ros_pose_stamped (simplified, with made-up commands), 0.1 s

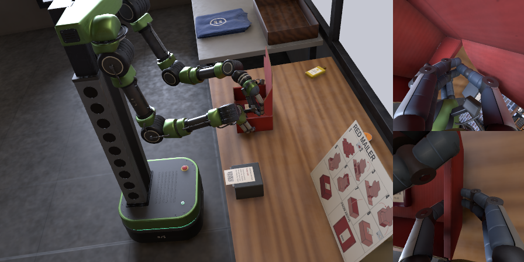R 565 -149 34, 42 20 -88, 10 -98 -17, 5, tips 0 -11 146, 12 11 145, -12 11 147. L 616 -150 117, 32 -44 -84, 50 -68 54, 0, tips 0 5 144, 12 -3 145, -12 -2 145. Base. Camera 518 -1466 1235, -11 74 -67, 99 2 -15
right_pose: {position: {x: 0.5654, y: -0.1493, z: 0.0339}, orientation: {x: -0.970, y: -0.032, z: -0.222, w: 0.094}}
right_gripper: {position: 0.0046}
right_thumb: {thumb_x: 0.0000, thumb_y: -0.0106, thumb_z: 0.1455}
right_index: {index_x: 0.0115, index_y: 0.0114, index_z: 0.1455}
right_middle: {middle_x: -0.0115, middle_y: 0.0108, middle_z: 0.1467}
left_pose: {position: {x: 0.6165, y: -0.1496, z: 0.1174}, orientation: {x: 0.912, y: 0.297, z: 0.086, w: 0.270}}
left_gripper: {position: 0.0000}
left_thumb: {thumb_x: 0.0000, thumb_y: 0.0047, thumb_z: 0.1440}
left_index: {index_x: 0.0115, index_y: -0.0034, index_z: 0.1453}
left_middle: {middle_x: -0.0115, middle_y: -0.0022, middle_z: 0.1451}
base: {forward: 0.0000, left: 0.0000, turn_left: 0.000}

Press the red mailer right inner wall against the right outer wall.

right_pose: {position: {x: 0.5647, y: -0.1511, z: 0.0342}, orientation: {x: -0.962, y: -0.047, z: -0.220, w: 0.156}}
right_gripper: {position: 0.0000}
right_thumb: {thumb_x: 0.0000, thumb_y: 0.0047, thumb_z: 0.1384}
right_index: {index_x: 0.0115, index_y: 0.0031, index_z: 0.1426}
right_middle: {middle_x: -0.0115, middle_y: -0.0025, middle_z: 0.1415}
left_pose: {position: {x: 0.6163, y: -0.1494, z: 0.1173}, orientation: {x: 0.912, y: 0.297, z: 0.086, w: 0.270}}
left_gripper: {position: 0.0005}
left_thumb: {thumb_x: 0.0000, thumb_y: 0.0044, thumb_z: 0.1435}
left_index: {index_x: 0.0115, index_y: -0.0034, index_z: 0.1461}
left_middle: {middle_x: -0.0115, middle_y: -0.0048, middle_z: 0.1456}
